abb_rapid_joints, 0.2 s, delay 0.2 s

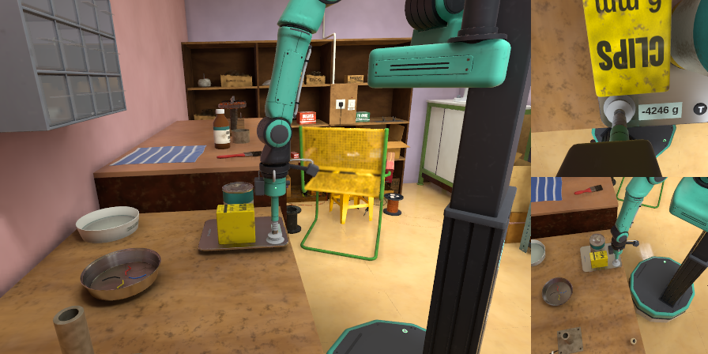R joints -59 64 28 74 0 13 14, 271 350 12, 1 1 -100, 71 -71 0, 0. Torso joints 915. Camera -176 886 397, 63 -72 -30, -76 -66 -3
MoveAbsJ [-58.7,64.2,28.4,73.6,0.2,13.2,13.7], vmax, fine, tool0;
g_MoveTo 0.0;
Set_torso [914.6];

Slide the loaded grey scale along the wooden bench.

MoveAbsJ [-59.0,64.1,28.6,73.8,0.0,12.8,13.7], vmax, fine, tool0;
g_MoveTo 40.0;
